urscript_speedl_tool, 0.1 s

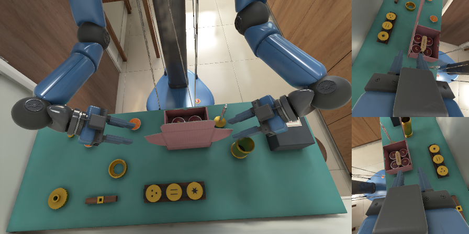R -179 455 164, 76 64 -1, -2 0 -100, 39. L 140 480 179, -76 64 -10, -14 0 99, 39. Base. Camera 658, -8 90 42, 100 8 0

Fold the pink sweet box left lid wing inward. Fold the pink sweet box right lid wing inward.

speedl(in_tool([-0.004, 0.011, 0.163, 0.07, -0.01, -0.02]), a=5) # right
rq_move(148) # right
speedl(in_tool([0.017, -0.005, 0.130, -0.06, 0.00, 0.04]), a=5) # left
rq_move(150) # left
set_base([-0.003, -0.001, 0.00])
